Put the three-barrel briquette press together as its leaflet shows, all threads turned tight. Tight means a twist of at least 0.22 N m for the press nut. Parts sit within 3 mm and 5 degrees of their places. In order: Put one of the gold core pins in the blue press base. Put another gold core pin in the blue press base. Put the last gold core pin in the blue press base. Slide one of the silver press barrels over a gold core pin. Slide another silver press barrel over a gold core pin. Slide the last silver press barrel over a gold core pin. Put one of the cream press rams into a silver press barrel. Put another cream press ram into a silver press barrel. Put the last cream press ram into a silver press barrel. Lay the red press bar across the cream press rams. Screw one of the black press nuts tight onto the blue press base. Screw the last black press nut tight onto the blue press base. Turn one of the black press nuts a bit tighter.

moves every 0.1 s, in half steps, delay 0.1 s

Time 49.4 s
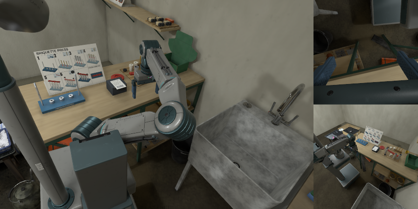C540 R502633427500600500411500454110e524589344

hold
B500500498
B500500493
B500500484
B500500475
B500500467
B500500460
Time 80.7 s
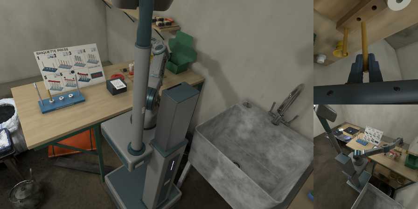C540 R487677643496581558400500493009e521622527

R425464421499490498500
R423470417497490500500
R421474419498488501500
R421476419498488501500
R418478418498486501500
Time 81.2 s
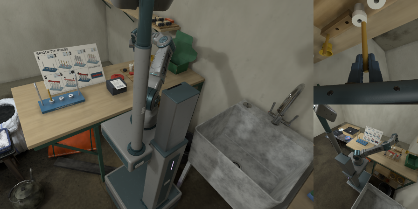C540 R469667623491581557401500484009e526605520

R415478418500486500500
R418480418500486500500
R420482417500486500500
R420484417498486501500
R418484418498486501500
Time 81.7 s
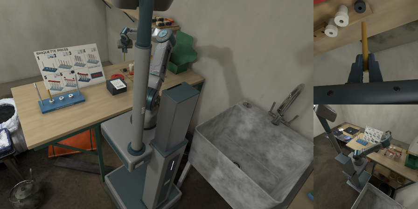C540 R448662601484581556404501473009e523594515

R420486417499486498500
R420486417500486500500
R420488417500486500500
R422490416500484500500
R420494414500484500500
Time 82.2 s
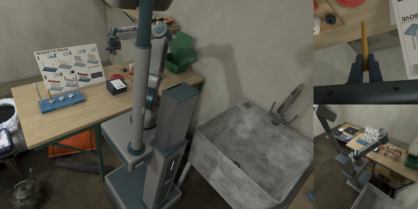C540 R427658580478581554408500461009e516587511

R422496413498484501500
R424498412498486501500
R425500413500486500500
R424500412500484500500
R425504411499484498500e451500500
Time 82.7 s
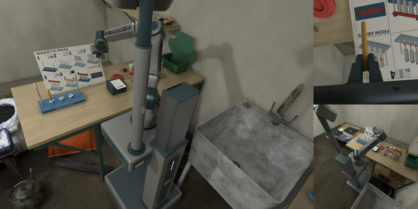C540 R407657557470581550414500449009e506583509

R427508410500486500500e448504500
R427512410500486500500e443504499
R429514408500486500500
R431516409498486501500
R433522408498488501500
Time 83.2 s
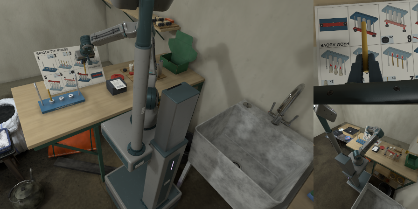C540 R388659534465582546422501438009e492583508

R433524408500488500500
R436528408500488500500
R437532410500488500500
R440536410500490500500
R444540413500490500500
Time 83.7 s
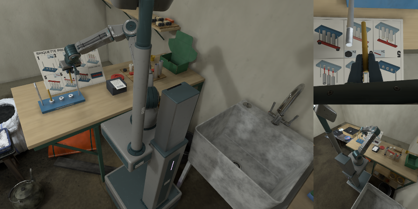C540 R371667510460582541429500430009e474586506

R454540424500492500500e439550506
R466538441500492500500e453600540
R477534460e467630557
R487530478e479618547
R493520490e490576527
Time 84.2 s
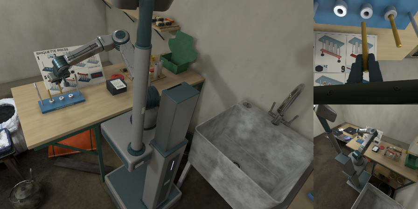C540 R360677492457582538434501425009e459605511

R498510497e496534512
hold
R502500499
hold
R501504502
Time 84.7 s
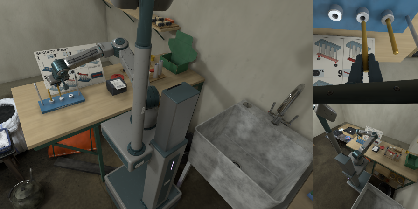C540 R359679491457582539434500425009e457615515

R501512502
R502518503
R501516502
R500514500e499518506
R500514500e499522506
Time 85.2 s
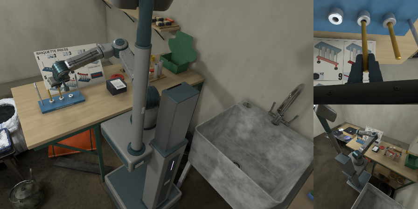C540 R360682491457582539434500425009e457617515

R500516500e500524507
R502520499e500524507
R502522499e496526505
R502520499e499524506
R500512500e501516504
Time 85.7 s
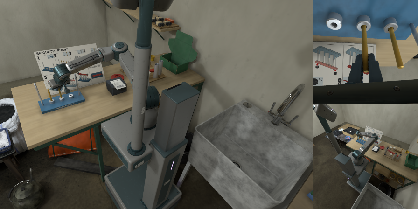C540 R359687491457581539434500425009e456623516

hold
hold
R500506500499500498510
R502506499500500500509
R500502500
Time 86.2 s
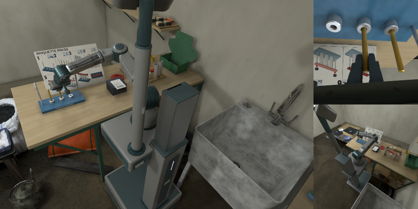C540 R359688491457582539434500425020e456625517

hold
R500492500
R500478500e504472495
R500462500e505450489
R500450500e510434486
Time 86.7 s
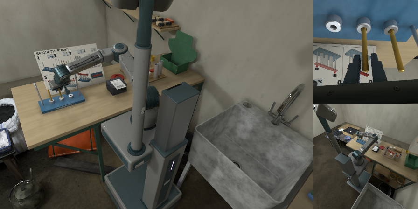C540 R359687491457581539434500425018e456623516

R505444511e515436487
R515442531500502500500
R527448557500506500514
R542456581500508500500
R552466595500510500500
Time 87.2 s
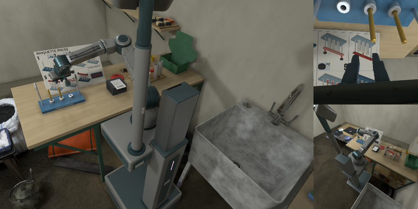C540 R362673497457581540432500426032e463609515

R559474602501510502500
R563484600501510502500e582496523
R564488599501512502500e581502521
R569492598501514502500e577502517
R572496599503514500500e577498512
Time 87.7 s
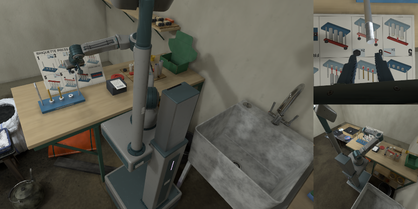C540 R377667523460581544426500433032e484607521

R572498596503514500500e575500509
R574500595501514502500e573504507
R575502594501514502500e572508506
R577504593503514500500e567508502
R579506591503516500500e563508500
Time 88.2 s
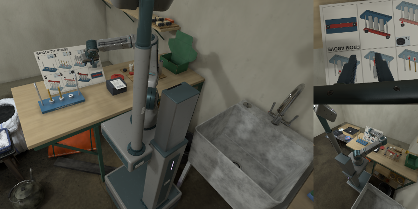C540 R398667550466579550418500443032e506608524

R580506590503516500500e562508498
R582506589501516502500e557510497
R582506589501516502500e554512497
R581508588503516500500e550510494
R582508586503516500500e539484485
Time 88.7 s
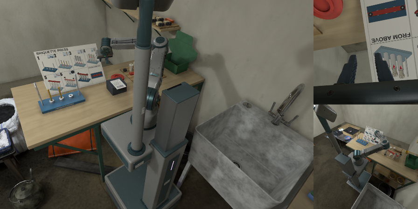C540 R417668571472579555411500454032e519610524

R584508585503516500500e536484485
R586504584503516500500e535498490
R586508584503516500500
R587510586503516500500
R586508584503514500500
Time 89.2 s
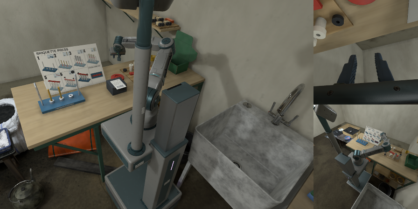C540 R439670594479577560405500467032e528610521

R586508584501514502500
R587508583503514500500e510502498
R586506581503514500500e503498498
R585504582503514500500
R587506583503514500500
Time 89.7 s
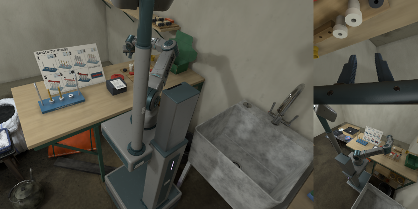C540 R461673615487576564402500480032e533612521

R587508583503514500500e497524510
R586506581503512500500e485514510
R583502581503512500500e480524514
R586502581503512500500
R582506579502510499500
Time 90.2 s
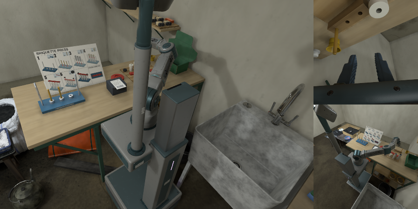C540 R483674637494575566400500491032e531618523

R573506573502508499500
R555510557502506499500
R533516533
R515516514502502499500
R506508505
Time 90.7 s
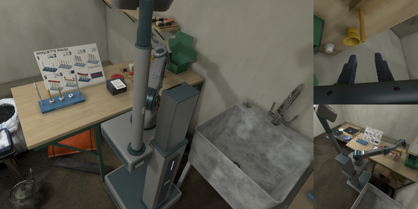C540 R500677653498575566400500497032e521631529

hold
hold
hold
hold
R497510500
R496522501501502502500
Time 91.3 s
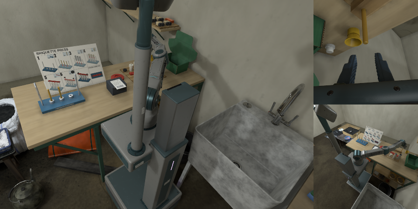C540 R501678654499574567400500498032e521632529

R496534501e498506501
R498536501
R500532500
R502532499
R502528499
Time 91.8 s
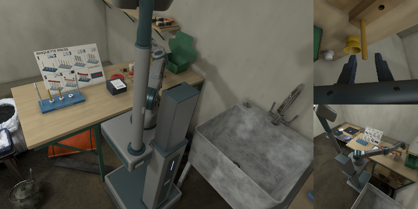C540 R500686654499574567400499499032e520634529

R499522498
R498514501
R498508501
R500504500
hold
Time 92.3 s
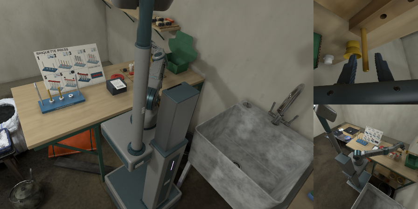C540 R500691654499574567400499499032e520637529

hold
R500498500500500500468
hold
hold
hold
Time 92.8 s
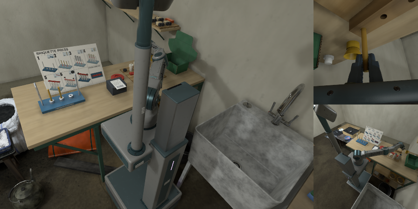C540 R500691654499574567400499499009e520637529

hold
hold
R500486500
R499470498
R499452498
R495444493
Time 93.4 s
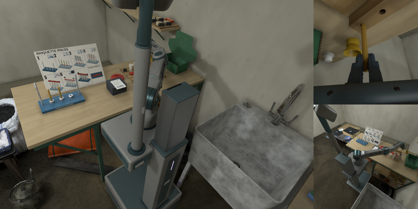C540 R500687654499574567400499499009e520636529

R484440477
R469440456500498500500
R453450433500496500500
R438466419500494500500
R431480412
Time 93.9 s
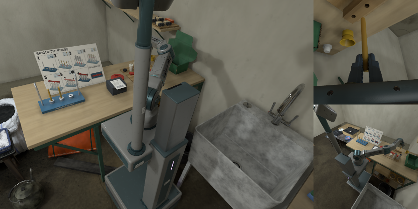C540 R492673644498574568400500497009e528621525

R428486411498494501500e511428470
R424490412498494501500e500436473
R422494413497494500500
R420496414497494500500
R419496415498492501500
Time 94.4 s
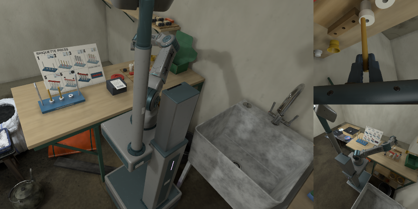C540 R473670621495574567400500492009e531603518

R419496415500492500500
R420498417500492500500
R418498418500494500500
R417498419498494501500
R415496420500492500500e462474495
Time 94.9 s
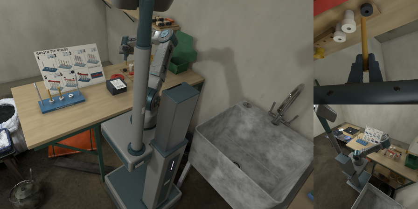C540 R453669599490574567401500486009e526594514

R415498420500492500500e458476495
R415498420500492500500
R413498422498492501500
R413496424498492501500
R413496424500492500500
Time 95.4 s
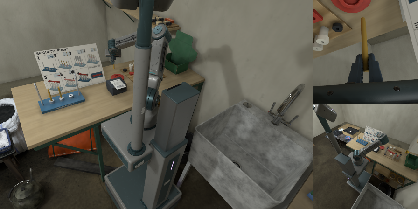C540 R430669579485574566402499479009e516589513

R413496424500492500500
R412496423500492500500e436492499
R413496424500492500500e432494497
R413494424500492500500
R413494424498494501500
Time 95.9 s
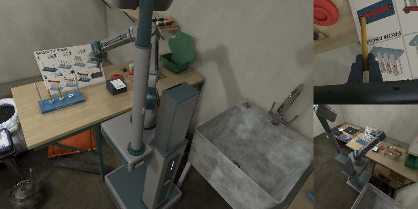C540 R408668559481574565404499472009e500588513

R413494424500494500500
R412496423500492500500
R415496420500492500500
R419496420500494500500
R422500416500494500500
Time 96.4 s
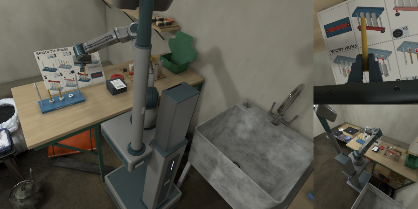C540 R386666539477574563406499467009e482590512

R427504410500494500500
R438510404500494500500
R459518399500494500500
R478530398500494500500e454554510
R497540409e468590537
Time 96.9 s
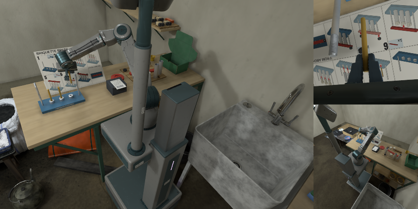C540 R370669514474574562408500462009e463593506

R511546432498496501500e478606545
R512538458e487578531
R510528479e490552517
R504516492e496526508
hold
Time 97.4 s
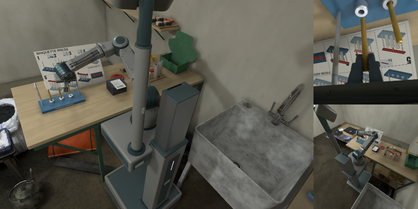C540 R372678501472574561409499460009e458612514

hold
hold
R501508502
R503516505
R502518503
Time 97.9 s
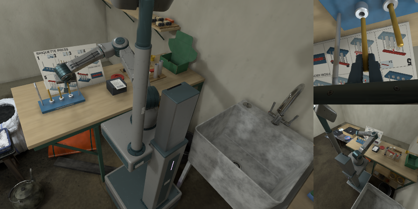C540 R372680501472574561409499460009e458614514

R501514502
R502514499
R502516499e495518503
R500520500e495528506
R500522500e496532508
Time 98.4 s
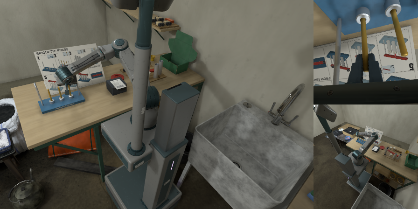C540 R373684501472574561409499460009e457617515

R500520500e496526505
R502514499e497518502
R500508500e498510501
hold
hold
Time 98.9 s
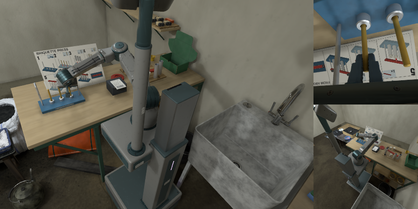C540 R373687501472574561409499460009e457622516

R500504500500500500510
R500504500500500500509
hold
hold
R501490502
R501478502e504472495
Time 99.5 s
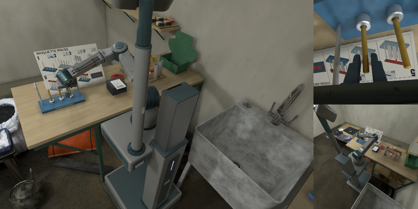C540 R372688501472574561409499460018e456623516

R500462500e502450486
R500452497e506436481
R505440494496500498500e516438484
R516428489490500497500
R533422481483500493540
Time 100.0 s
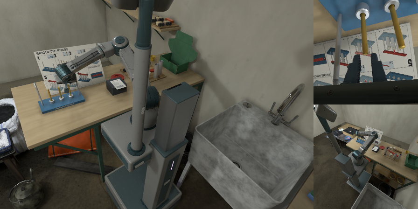C540 R373678501472575561409499459018e458611513

R554422472475500488540
R571426472470500485540
R584432480466500482512e575480520
R592440489463500482500e583492525
R598446497463498482500
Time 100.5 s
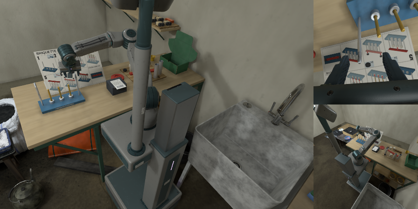C540 R387659495481588543409499459060e473601516

R594450502470498485500e593474508
R586456504474500487500e583472500
R567464502480500489500e563484500
R544476503488500494500e538498502
R524488503495500496500
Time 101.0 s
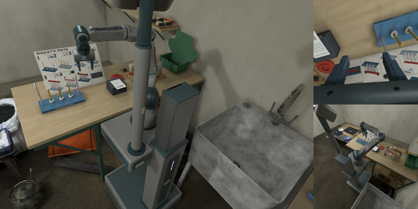C540 R410646495491598518409500458060e495596518

R510496500
hold
hold
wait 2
R500498500
R502496503
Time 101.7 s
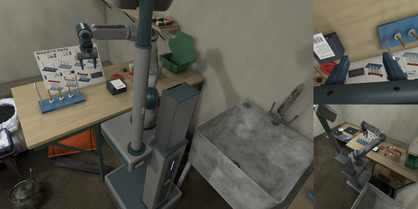C540 R413645495493598516409500458060e497596519

R506494505500502500500
R511490509e515490494
R515484514e525482490
R520478518e530478487
R525474522500502500500e536476485
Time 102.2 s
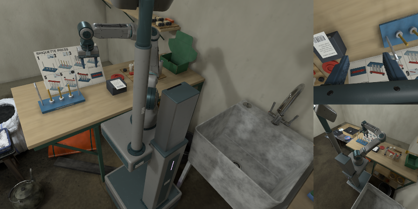C540 R415643497493598516409500459060e500594517

R529470524e541472481
R533466526500502500500e546468475
R537462528501502502500e550464470
R541460527503502500500e552460463
R544456525503502500500e552456456
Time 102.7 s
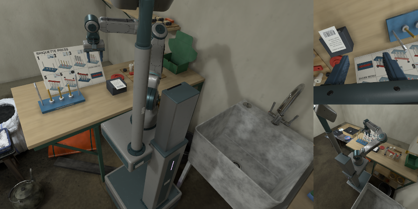C540 R422635504493598517408500461060e511587512

R546454524502504499500e552456449
R548454523e550454443
R549452522502502499500e550452436
R550452519503502500500e546450429
R549452514504502499500e538450422
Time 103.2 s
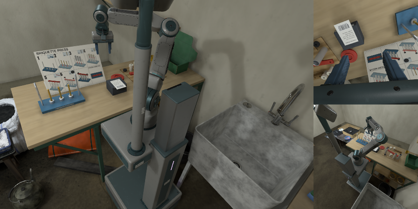C540 R434623510494598518407501463060e525575499

R547454511503502498500e530452418
R542456507502502496500e520452413
R539460507e512454409
R536464506502500496500e502456408
R531468505502500496500e490458409
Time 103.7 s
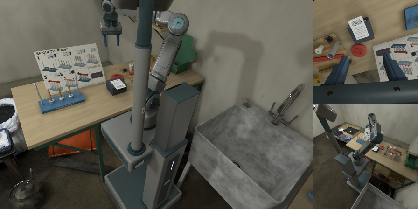C540 R446611513495598521407503464060e533563477

R523472506502500496500e478460413
R520478508501500494500e466464416
R517484510501500494500e455468422
R510490515501500494500e446472430
R507496520498500494500e437476442
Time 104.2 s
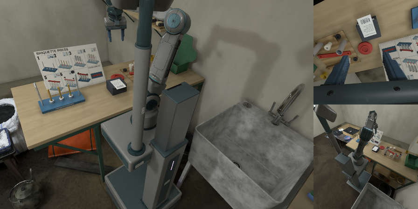C540 R452605515499598522407507464060e527553455

R506504525498500494500e431480453
R503512529498500494500e426486464
R504518534497500495500e424490475
R506524540494500495500e422496489
R509530548494500495500
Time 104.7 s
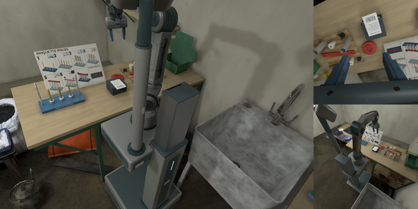C540 R454606521504598520408511463060e509549443

R509536552495500496500
R513540554493500497500e432506521
R519544555494500499500
R524548559493502500500
R527552557493502500500e451516544
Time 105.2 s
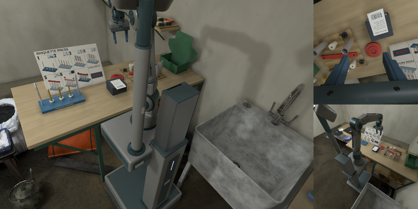C540 R457616534507599514408512463060e490550447

R530552557493502500500e460518550
R535552554494502502500e468518552
R538552551495502503500e471520552
R538554547495502503500e479520554
R539552546495502503500
